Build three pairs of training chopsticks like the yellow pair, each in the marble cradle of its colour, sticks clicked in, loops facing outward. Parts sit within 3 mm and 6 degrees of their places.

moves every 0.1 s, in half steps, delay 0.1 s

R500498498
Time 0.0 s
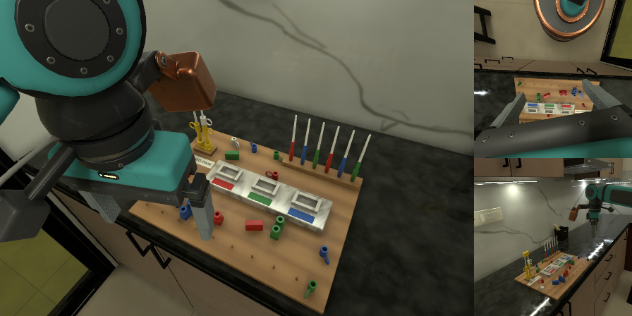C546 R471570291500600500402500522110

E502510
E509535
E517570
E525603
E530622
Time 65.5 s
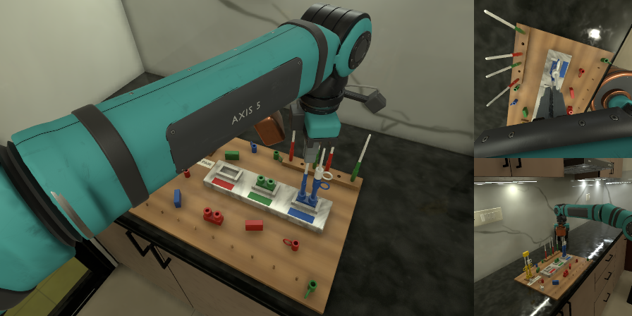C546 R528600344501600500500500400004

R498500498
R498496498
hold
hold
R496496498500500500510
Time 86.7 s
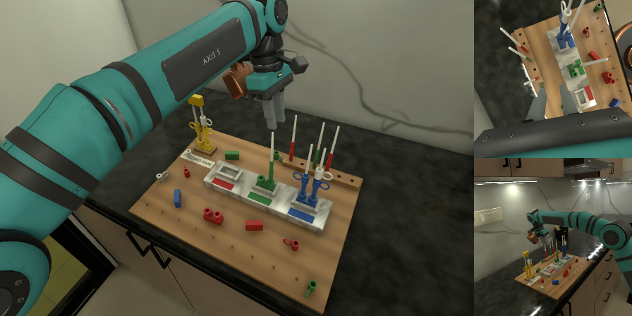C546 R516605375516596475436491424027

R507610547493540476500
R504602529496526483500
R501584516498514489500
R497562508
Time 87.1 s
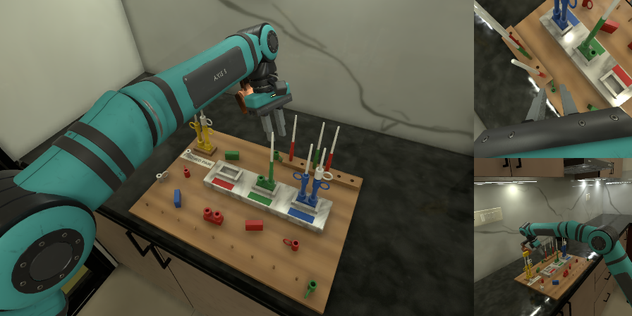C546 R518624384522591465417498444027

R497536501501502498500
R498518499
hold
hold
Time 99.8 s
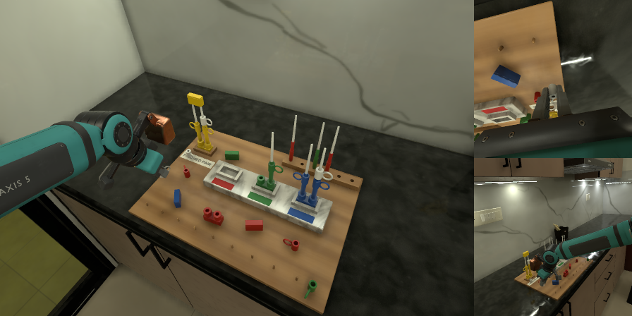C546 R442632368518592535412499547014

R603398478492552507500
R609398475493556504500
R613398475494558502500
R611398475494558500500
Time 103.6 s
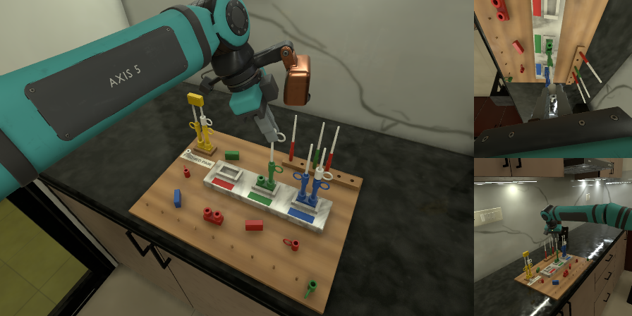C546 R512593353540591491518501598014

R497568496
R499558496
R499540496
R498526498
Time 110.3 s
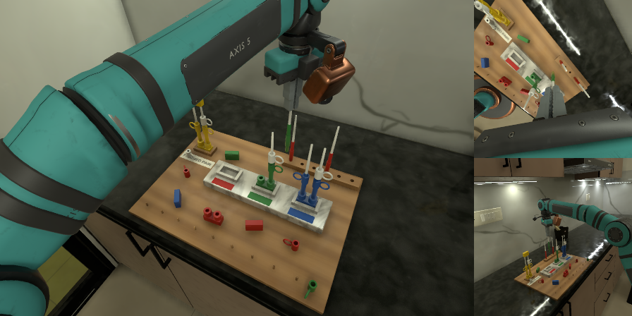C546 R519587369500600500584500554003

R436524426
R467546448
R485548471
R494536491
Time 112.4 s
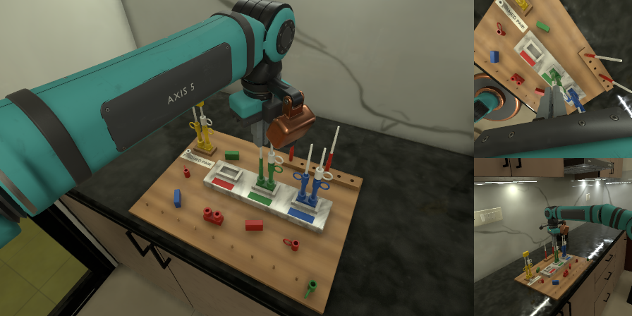C546 R505600356500600500584500554004

R500500500
R498498499
R497496498
hold
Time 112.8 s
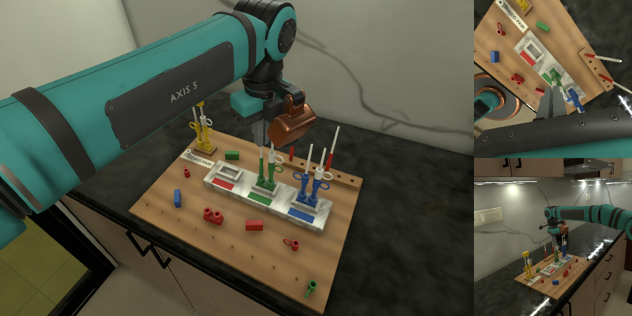C546 R505600357500600500584500554004

hold
hold
R498496499500498500510
hold
hold
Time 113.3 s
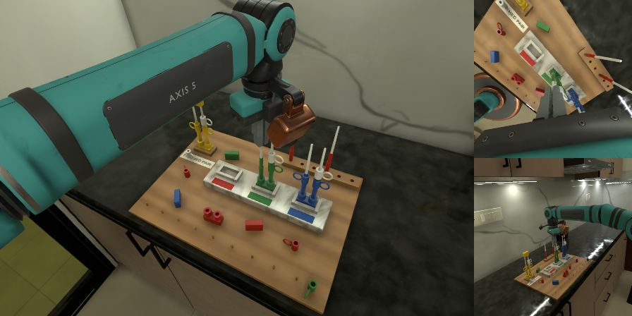C546 R505600357500600500584500554004

hold
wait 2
R497490498
R497480498
R497452498
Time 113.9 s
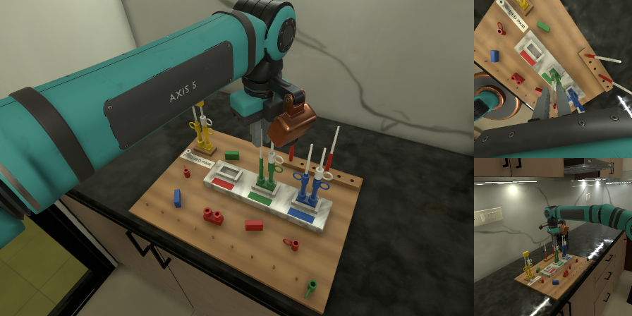C546 R505599357500600500584500555014

R498422499
R499390497500502500500
R501376491500506500500
R507404464501520498500
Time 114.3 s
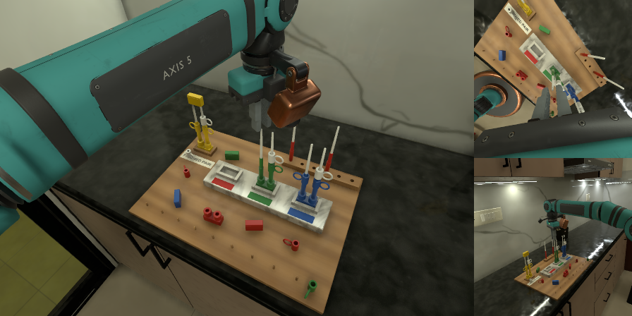C546 R505589357500600500584500554014

R515448431504536498503
R523508404504550498500
R525548396505558498500
R526574394503560497500
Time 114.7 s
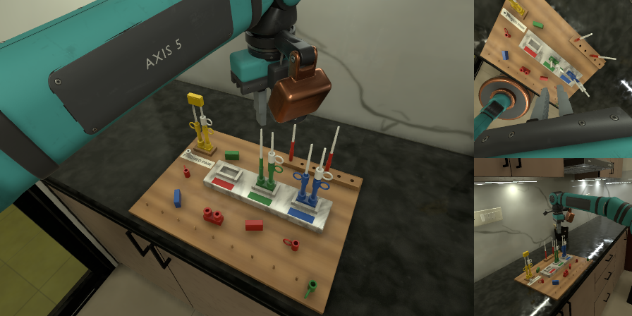C546 R509578345501600502594498535017

R526582395505560497500
R526580393504558499500
R526580395504558499500
R527580393504558498500
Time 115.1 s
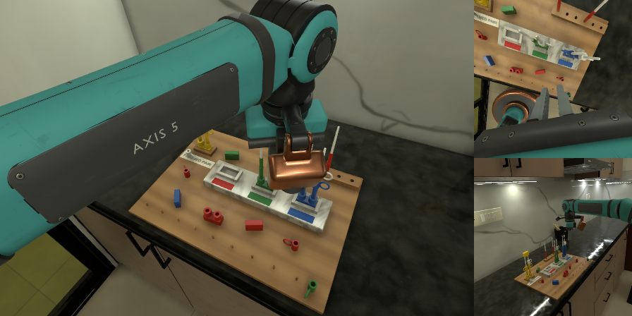C546 R513593327503600504600497500017

R525582395504558498500
R526580394506558499500
R526582396506558501500
R526584397506556500500
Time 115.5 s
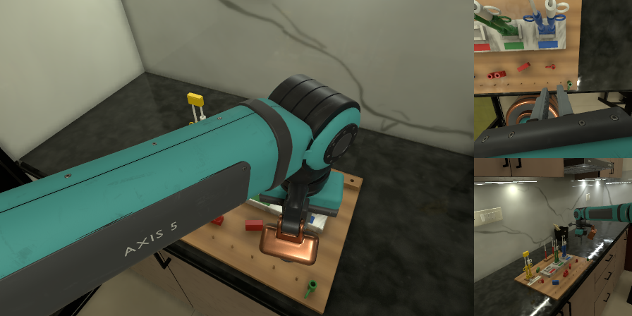C546 R518608309505600506594498466017

R523588406504552500500
R517592425504540500500
R510590449503528501500
R505578472
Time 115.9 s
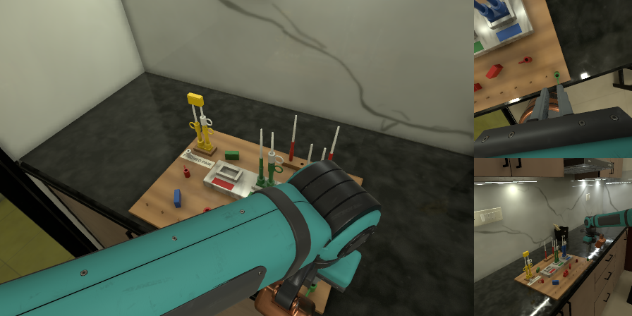C546 R523623294506599508580500440017

R502560486500508500500
R501536494
R497518497
hold
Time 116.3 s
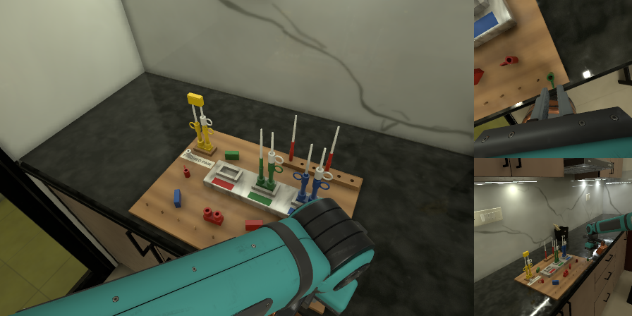C546 R523634292506599508577501436017

hold
hold
R499506498
R499514498
R497526497
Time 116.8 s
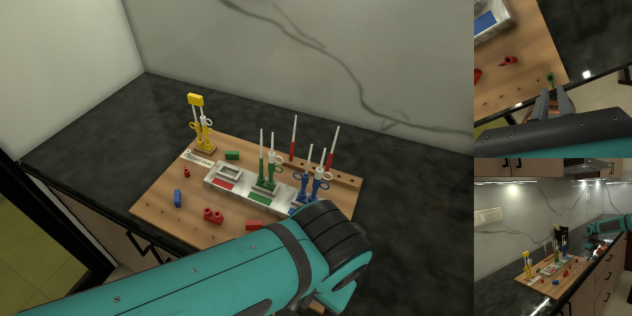C546 R523635292506599508577500436017

R496532498
R497528500
R497520500
R499510498
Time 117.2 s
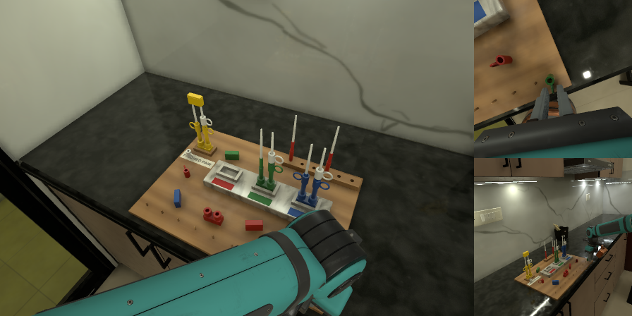C546 R523640292506599508577500436017

hold
hold
R499498498499500498483
hold
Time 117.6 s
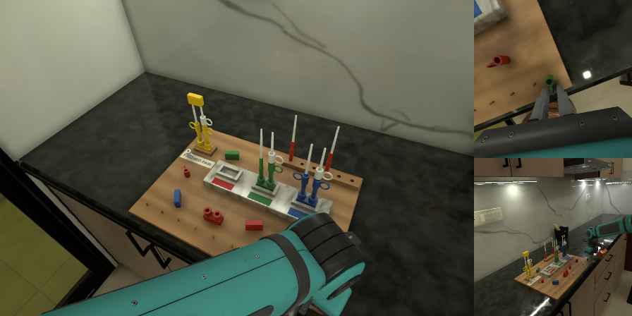C546 R523641292506599508577500436016

hold
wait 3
R497490500500498500500
R497480503500492500500
R495458509499478498500
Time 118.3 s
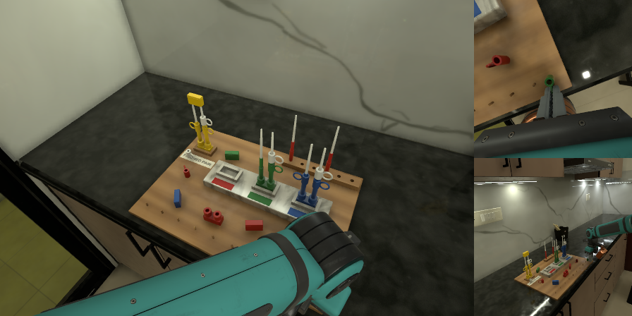C546 R523641292507599508577500436003

R491440518497462497500
R487432530494436495500
R483434540493416493500
R482442546492402493500
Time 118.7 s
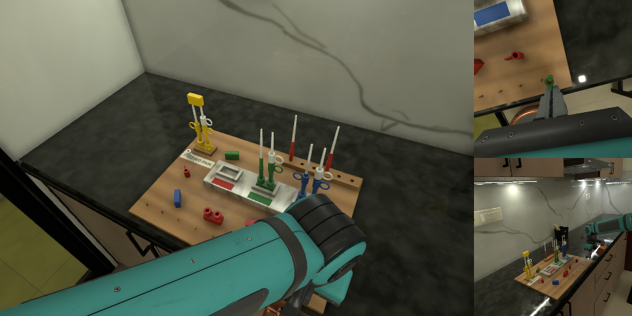C546 R522633294507600507588498452003

R481446547491398493500
R482448549491398494500
R480448549492396492500
R481448548491396493500
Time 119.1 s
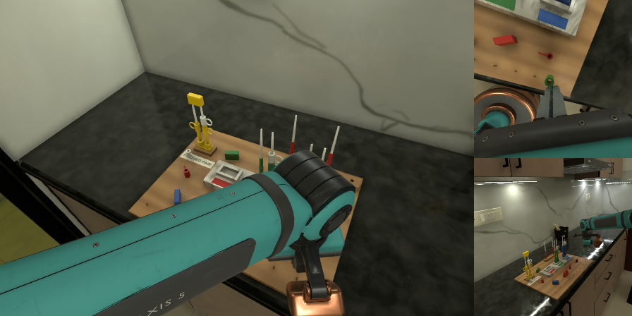C546 R520625302507600506600493503003

R481448549491396494500
R481448548491398496500
R483448548491396496500
R481450548490396496500
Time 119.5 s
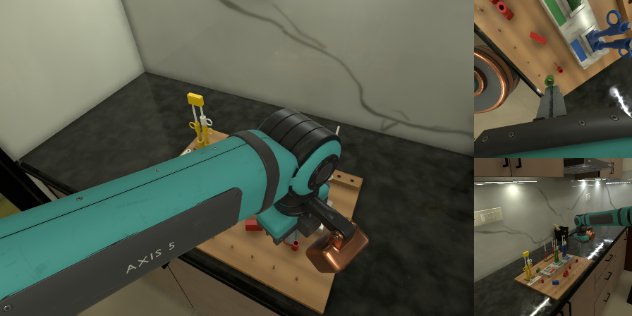C546 R516615311507600504574492567003

R482450548491396495500
R480448549491396496500
R480448548490396497500
R479448547489396498500
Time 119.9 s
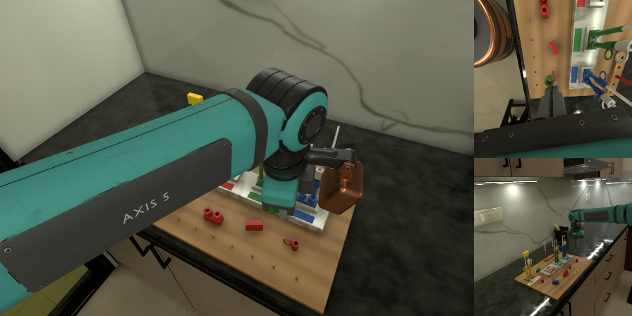C546 R514607320508600502521496598003

R482448547490398499500
R483448549490396499500
R481448547490396499500
R481448548489396500500
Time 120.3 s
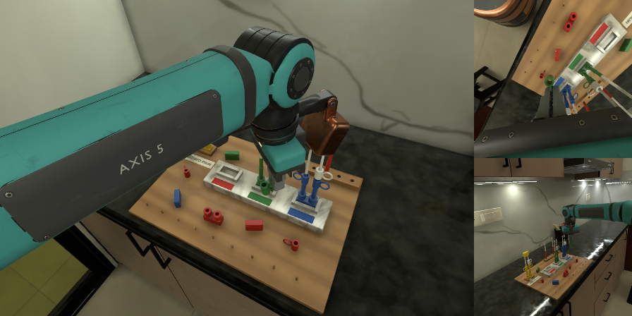C546 R511599327508600501467502595003

R481448547491396499500
R482450548490396499500
R480448548490396500500
R481448546489398502500
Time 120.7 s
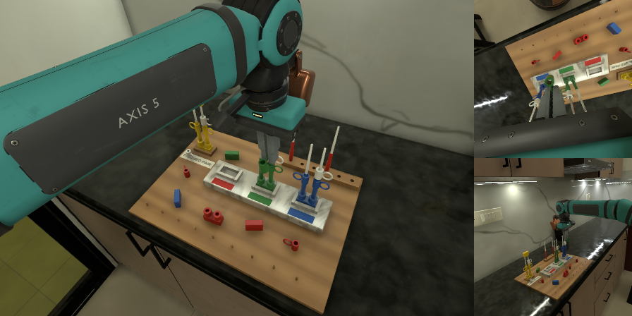C546 R508591336508600499418507557003

R480448549488398503500
R482450547488396503500
R481448547488396503500
R482448546488396503500
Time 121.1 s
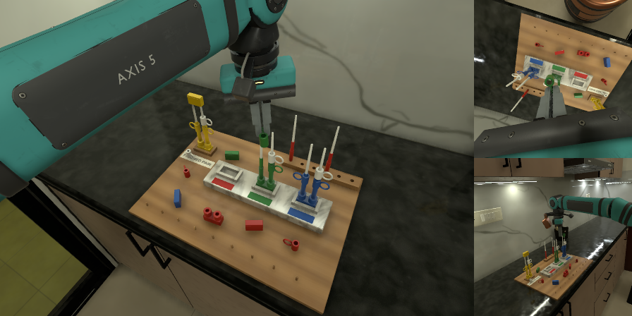C546 R505581346508600498401508491003

R482450547489398503500
R481462549488398503500
R481482545489402502500
R485524535492426503500
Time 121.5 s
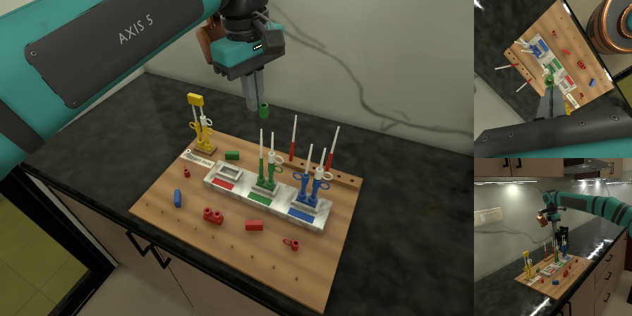C546 R502573354509600496425504434003

R490562519494454502500
R496574508498480501500
R496562500
R496536497
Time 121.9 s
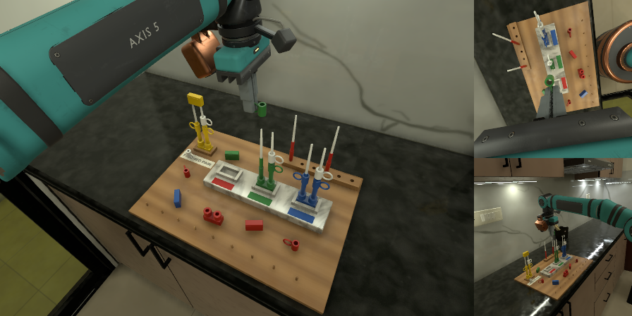C546 R501581359509599494452499412003

R496518497
R499506498
hold
hold
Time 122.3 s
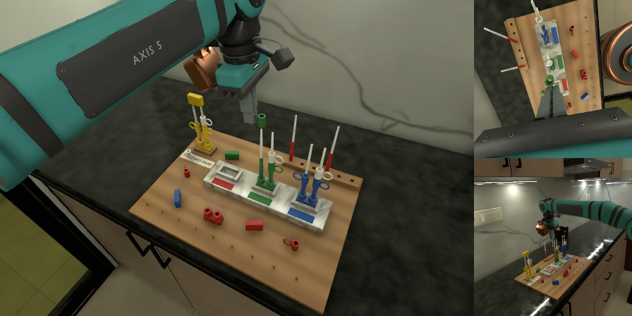C546 R500586359509599495453500412003

hold
R497500499500502500500
R497508499
R497522499
R499540498
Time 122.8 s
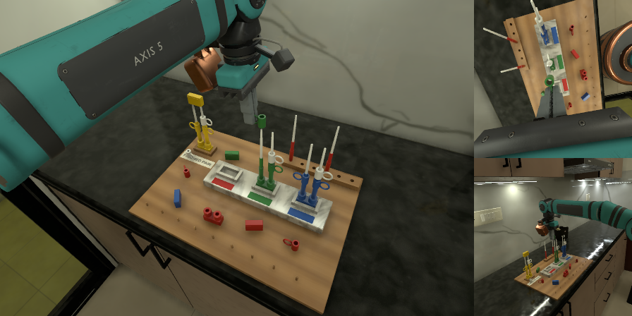C546 R500587359509599495452500412003

R498564496
R499582498
R496588497
R497582499
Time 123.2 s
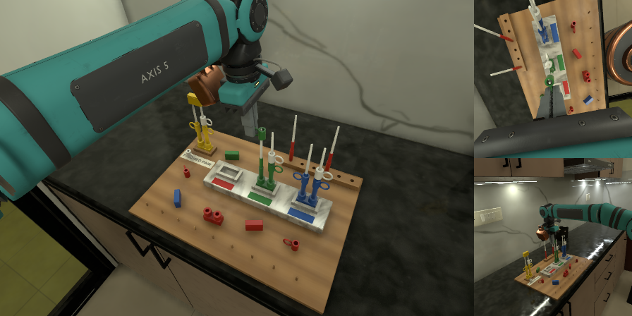C546 R501597359509599495452500412003

R496570497500500500500
R497558499
R497548499
R497540499
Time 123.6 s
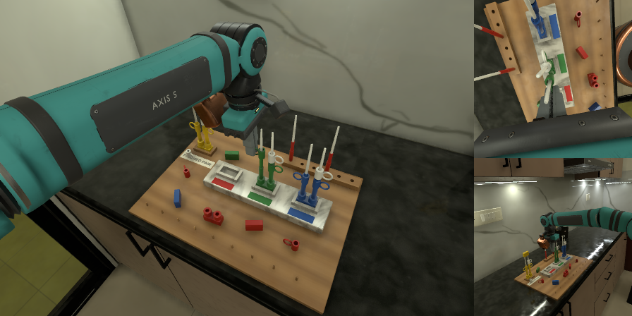C546 R501610359509599495452500412003

R497530499
R497520499
R497510499
hold
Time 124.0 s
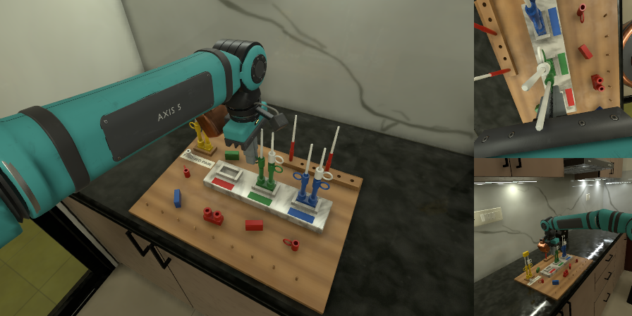C546 R500616359509599495452500412003

hold
hold
R499496498500500500511
hold
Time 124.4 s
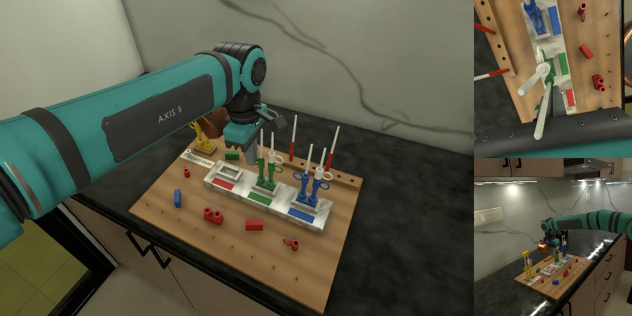C546 R500617359509599495452500412003

hold
hold
R496498497
hold
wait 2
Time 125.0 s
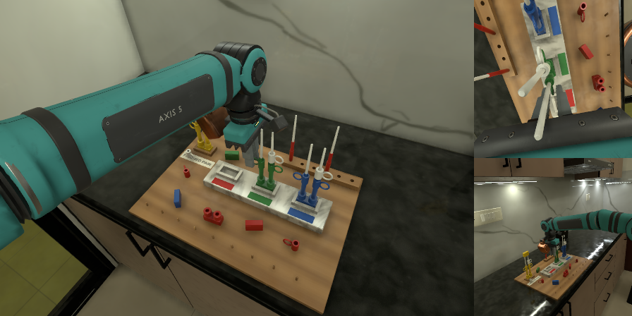C546 R500617359509599495452500412014

R497490499
R497478499
R496450497500502500500
R492426490500504500500
R471416468504512503500
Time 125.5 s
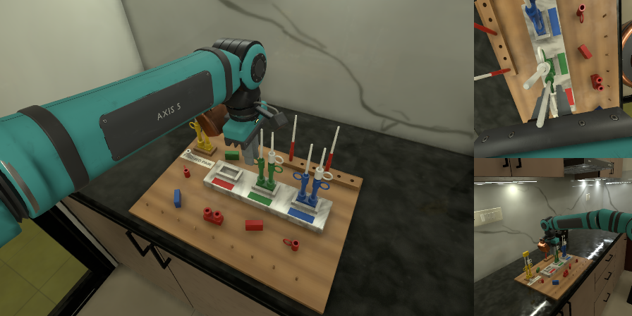C546 R500615359509599495452499413014

R449428442505522504516
R428474420508532507500
R421526413507536507500
R426578420506534508500
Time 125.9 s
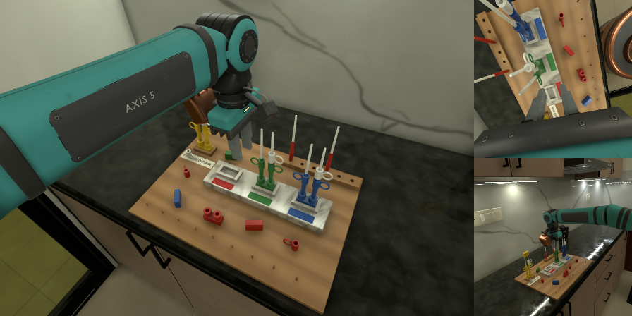C546 R494603351506600496442501418030

R437600430505530506500
R451606445504522507500
R463598458504516504500
R474580472501510504500
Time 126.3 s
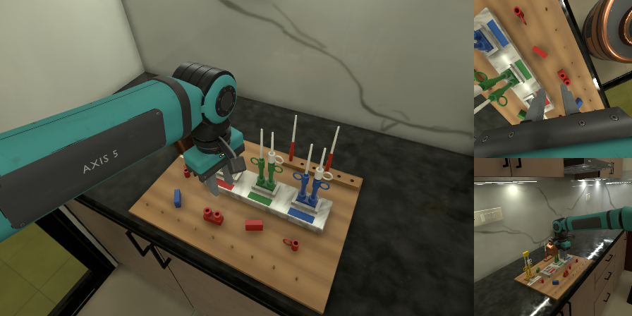C546 R482618339502600499428500430030

R484560482501506501500
R490536491
R494518495500502500500
R497504497
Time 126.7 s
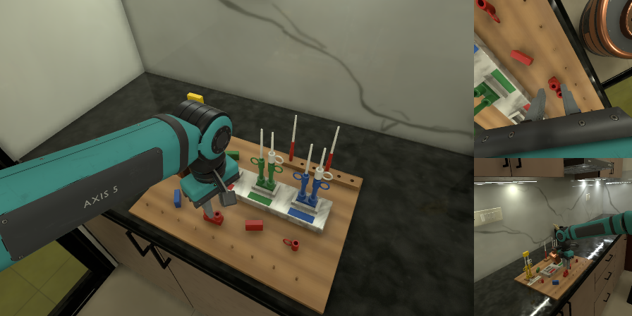C546 R479631335500600500425500434030

hold
hold
R498504499
R498514499
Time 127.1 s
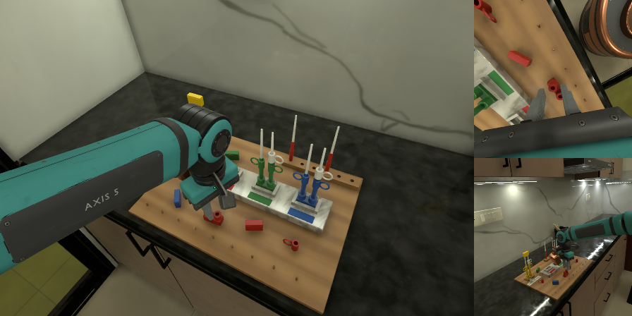C546 R479631335500600500424500434030

R497524500
R498530499
R498526499
R498520499
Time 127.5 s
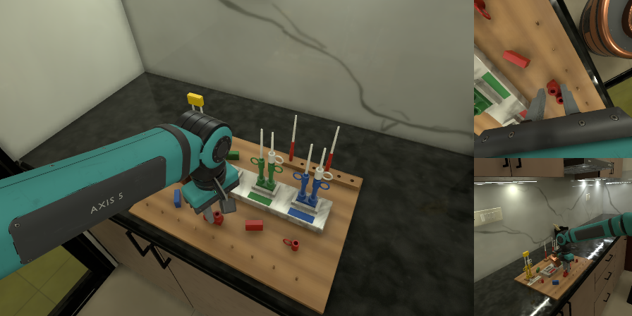C546 R479635335500600499424500434030

hold
hold
hold
R498498499500502500470
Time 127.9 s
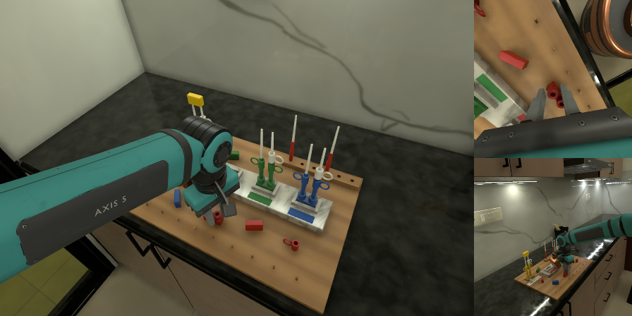C546 R479638335500600500424500434030

hold
hold
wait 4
R499492502
R500482506
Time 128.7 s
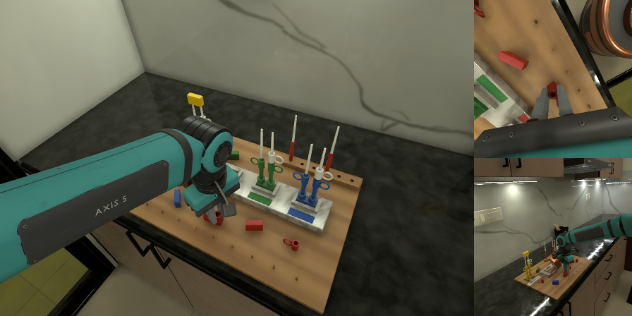C546 R479638335500600499424499435017

R504460520500500503500
R511440536498502506500
R521426565497504510500
R527426589494506513500
